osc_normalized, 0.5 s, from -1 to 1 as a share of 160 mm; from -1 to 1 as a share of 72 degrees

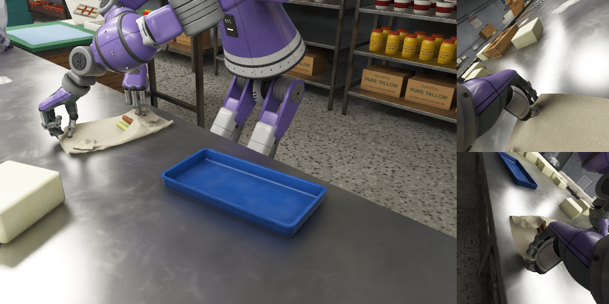R 332 -70 15, 0 -1 -100, 68 74 -1, 12, tips 14 29 124, 23 56 125, 6 55 125, -10 40 66. L 567 -74 14, 0 0 -100, -66 75 0, 8, tips 14 -34 123, 24 -59 125, 6 -56 125, -10 -40 66. Base. Camera 944 931 466, -62 -64 -46, -72 69 0

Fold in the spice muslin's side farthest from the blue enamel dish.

[0.002, 0.006, -0.001, 0.000, 0.000, 0.000, 0.99, 0.002, 0.042, 0.005, 0.002, -0.042, 0.000, 0.000, -0.039, 0.000, 0.000, 0.000, 0.000, -0.002, 0.005, 0.000, 0.000, 0.000, 0.000, 1.00, 0.000, -0.045, 0.003, -0.001, 0.049, 0.001, 0.000, 0.050, 0.000, 0.000, 0.000, 0.000, 0.000, 0.000, 0.000]
